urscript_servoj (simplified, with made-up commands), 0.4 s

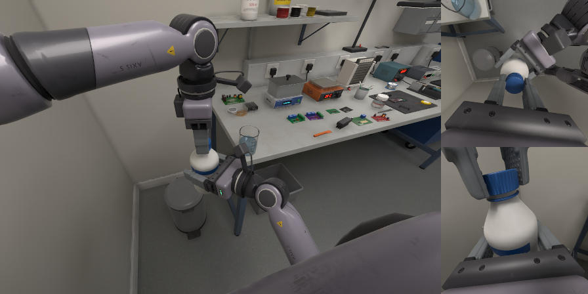R joints -6 -1 -12 125 -144 47 -33, 460 -70 961, 78 60 -17, 61 -79 1, 76. L joints 106 -9 -94 62 -73 91 -36, 443 -83 1055, 0 0 -100, -96 29 -1, 36. Torso joints 390. Camera 138 -26 1321, 70 -23 -68, -31 -95 0
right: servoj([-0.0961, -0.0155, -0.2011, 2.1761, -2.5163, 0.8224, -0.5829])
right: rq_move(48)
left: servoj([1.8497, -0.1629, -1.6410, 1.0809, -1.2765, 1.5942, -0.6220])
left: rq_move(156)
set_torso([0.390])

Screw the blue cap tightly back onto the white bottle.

right: servoj([-0.0967, -0.0126, -0.2017, 2.1759, -2.5099, 0.8145, -0.5874])
right: rq_move(74)
left: servoj([1.8187, -0.1665, -1.5993, 1.0725, -1.3192, 1.6266, -1.4901])
left: rq_move(183)
